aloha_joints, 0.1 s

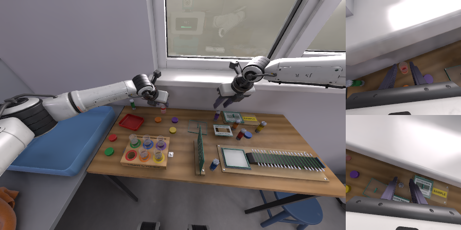R joints 111 37 -123 86 -88 52 41, 630 -223 104, 42 7 -91, 15 -99 0, 42. L joints 79 27 -85 82 -126 60 47, 671 87 72, 59 -17 -79, -27 -96 0, 45. Torso joints 276. Base. Camera 152 4 488, 72 3 -70, 5 -100 0
[1.379, 0.474, -1.487, 1.440, -2.206, 1.048, 0.819, 0.35, 1.943, 0.649, -2.146, 1.507, -1.533, 0.907, 0.711, 0.33, 0.276, 0.000, 0.000, 0.000]

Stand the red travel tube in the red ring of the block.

[1.378, 0.474, -1.488, 1.440, -2.207, 1.047, 0.820, 0.20, 1.943, 0.649, -2.146, 1.507, -1.533, 0.907, 0.711, 0.33, 0.276, 0.000, 0.000, 0.000]
